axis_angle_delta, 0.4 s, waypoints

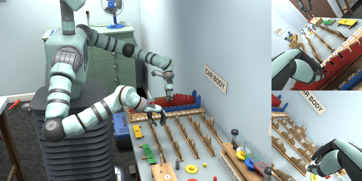R 404 -392 146, 20 2 -98, 98 8 21, 12, tips 13 27 105, 18 52 105, 4 52 105. L 518 -31 63, -4 -7 -100, -10 99 -7, 0, tips 13 -33 105, 18 -44 106, 3 -45 105. Base. Camera 265 -1309 751, 5 90 -43, 100 -8 -5

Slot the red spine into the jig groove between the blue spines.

right position: 0.0 0.0 0.0; thumb: 0.0 0.0 0.0; index: 0.0 0.1 0.0; middle: 0.0 0.1 0.0
left position: 0.2 0.0 -0.9; rotation: -0.69 0.55 0.47 1.1; thumb: 0.1 -1.2 -0.5; index: -0.1 0.8 -0.3; middle: 0.0 0.4 -0.2
base: 0.0 0.0 0.0
